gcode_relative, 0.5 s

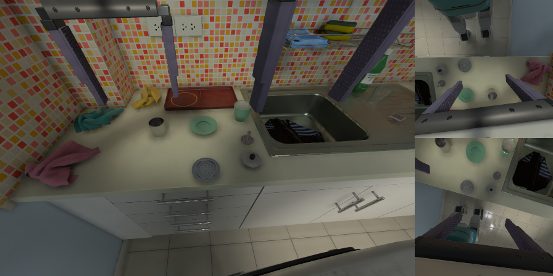R 318 -194 315, 0 0 -100, 0 -100 0, 128. L 436 61 283, 0 0 -100, 0 100 0, 128. Base. Head -12 46. Camera 149 -16 431, 68 -14 -72, -20 -98 0

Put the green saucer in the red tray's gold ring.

T1 G91 G1 X-0.6 Y-0.3 Z0.5
T2 G91 G1 X0.5 Y-1.0 Z0.0
M100 (base) 30.4 -2.5 -10.7
